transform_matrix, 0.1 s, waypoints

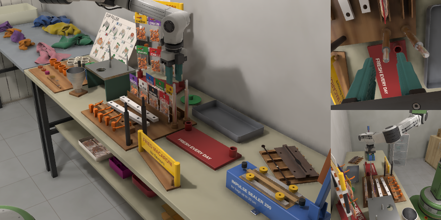R 741 -23 230, 0 0 -100, 98 19 0, 34. Base. Camera 41 -1386 882, 39 80 -46, 90 -44 -2
matrix: -0.189 0.982 -0.002 0.741 0.982 0.189 -0.001 -0.023 -0.001 -0.002 -1.000 0.230; gripper: 0.034
base: 0.000 0.000 0.000

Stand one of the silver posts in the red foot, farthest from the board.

matrix: -0.189 0.982 -0.002 0.742 0.982 0.189 -0.001 -0.024 -0.001 -0.002 -1.000 0.189
base: 0.000 0.001 0.000
